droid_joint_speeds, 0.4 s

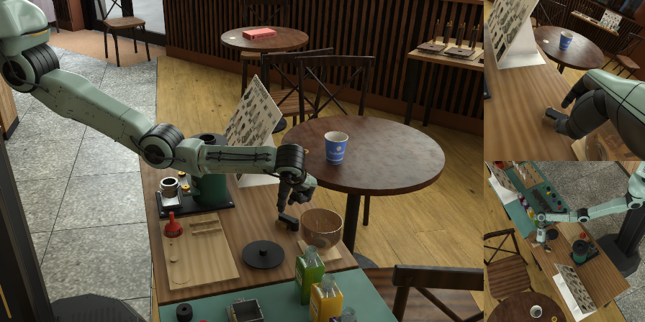R joints 31 57 40 37 -94 -57, 732 -231 897, -19 19 -96, 81 59 -4, 16, tips 20 32 148, 21 80 150, 7 53 89, -13 48 80. Torso joints 584. Base. Camera 327 -1311 1680, 21 85 -49, 97 -25 -1

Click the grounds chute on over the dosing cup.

[0.00, 0.00, 0.05, 0.00, -0.04, 0.03, 0.86, 0.000, 0.000, 0.000, 0.000, 0.000, 0.000, 0.000, 0.000, 0.000, 0.000, 0.000, 0.000, -0.060, 0.000, 0.000, 0.000]
